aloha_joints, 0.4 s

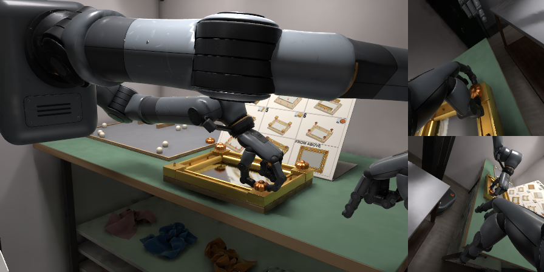R joints 33 87 -38 70 128 -94 -105, 456 -526 104, -1 1 -100, -10 100 1, 71, tips 17 -13 122, 29 105 124, 6 43 75, -13 40 67. L joints 51 11 -66 94 36 -63 25, 472 -214 50, 0 -1 -100, -49 87 -1, 16, tips 17 -24 108, 26 -68 109, 6 -45 64, -14 -43 57. Torso joints 626. Base. Camera -112 -860 393, 53 81 -25, 84 -55 1
[0.892, 0.188, -1.157, 1.649, 0.629, -1.105, 0.441, 0.17, 0.017, -0.024, 0.108, 0.026, -0.068, 0.109, 0.006, -0.045, 0.064, -0.014, -0.043, 0.057, 0.581, 1.511, -0.663, 1.227, 2.234, -1.645, -1.824, 0.73, 0.017, -0.013, 0.122, 0.029, 0.105, 0.124, 0.006, 0.043, 0.075, -0.013, 0.040, 0.067, 0.626, 0.000, 0.000, 0.000]

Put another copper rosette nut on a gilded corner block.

[0.897, 0.183, -1.154, 1.639, 0.634, -1.102, 0.436, 0.01, 0.019, -0.032, 0.105, 0.025, -0.058, 0.105, 0.006, -0.045, 0.064, -0.013, -0.043, 0.057, 0.582, 1.509, -0.664, 1.223, 2.232, -1.647, -1.825, 0.73, 0.017, -0.013, 0.122, 0.029, 0.105, 0.124, 0.006, 0.043, 0.075, -0.013, 0.040, 0.067, 0.626, 0.000, 0.000, 0.000]
